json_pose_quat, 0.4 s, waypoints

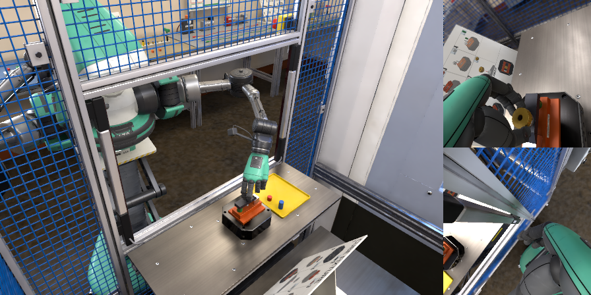R 281 -107 378, 19 79 -58, 35 -60 -72, 96, tips 15 -12 123, 21 106 124, 4 106 125, -13 107 122, -28 104 102. L 543 256 134, 0 1 -100, -62 78 1, 24, tips 16 -27 124, 24 -67 126, 6 -65 125, -10 -41 58, -21 -40 53. Base. Camera 1100 -258 821, -67 48 -56, 57 82 2
{"right": {"position": [0.281, -0.107, 0.378], "rotation": [0.429, -0.880, -0.120, -0.164], "gripper": 0.096, "thumb": [0.015, -0.012, 0.123], "index": [0.021, 0.106, 0.124], "middle": [0.004, 0.106, 0.125], "ring": [-0.013, 0.107, 0.122], "little": [-0.028, 0.104, 0.102]}, "left": {"position": [0.543, 0.256, 0.134], "rotation": [0.001, -0.328, 0.945, 0.005], "gripper": 0.024, "thumb": [0.016, -0.027, 0.124], "index": [0.024, -0.067, 0.126], "middle": [0.006, -0.065, 0.125], "ring": [-0.010, -0.041, 0.058], "little": [-0.021, -0.040, 0.053]}, "base": [0.000, 0.000, 0.000]}

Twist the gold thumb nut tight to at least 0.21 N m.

{"right": {"position": [0.281, -0.106, 0.378]}, "left": {"position": [0.544, 0.255, 0.134], "rotation": [-0.004, 0.098, 0.995, 0.000], "gripper": 0.009, "thumb": [0.016, -0.041, 0.120], "index": [0.023, -0.059, 0.124], "middle": [0.006, -0.060, 0.123], "ring": [-0.010, -0.042, 0.056], "little": [-0.021, -0.041, 0.051]}}
